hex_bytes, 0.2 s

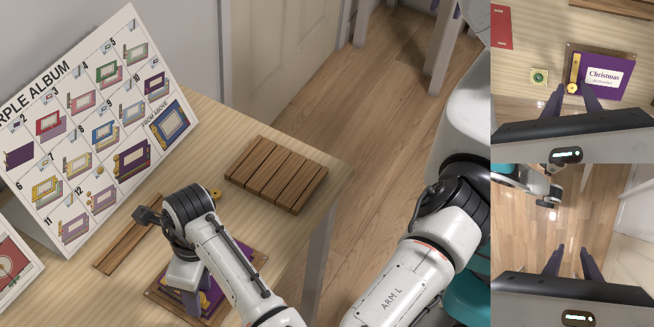R 442 927 1199, 0 100 0, -84 0 55, 42. L -79 1043 558, 0 100 0, 27 0 96, 42. Base. Camera 1915, 0 77 63, 100 0 0

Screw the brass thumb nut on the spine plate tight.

800800800800800800ACC8028007F3800800800ABC800800800
